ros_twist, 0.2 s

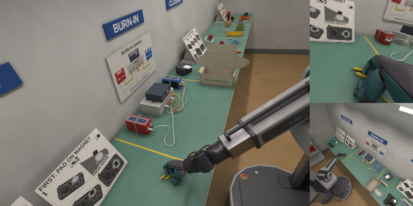R 652 246 0, 33 36 -87, 74 -67 0, 4, tips 17 30 104, 18 63 104, 6 36 86, -9 31 78, -18 32 70. Base. Camera 494 674 785, 29 -76 -58, -96 -25 -15

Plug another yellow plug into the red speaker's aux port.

twist: {linear: {x: -0.023, y: 0.016, z: 0.014}, angular: {x: 0.00, y: 0.00, z: 0.00}}
gripper: {position: 0.004}
thumb: {thumb_x: 0.000, thumb_y: 0.000, thumb_z: 0.000}
index: {index_x: -0.001, index_y: 0.003, index_z: 0.005}
middle: {middle_x: 0.000, middle_y: 0.000, middle_z: 0.000}
ring: {ring_x: 0.000, ring_y: 0.000, ring_z: 0.000}
little: {little_x: 0.000, little_y: 0.000, little_z: 0.000}
cmd_vel: {linear: {x: 0.000, y: 0.000}, angular: {z: 0.00}}
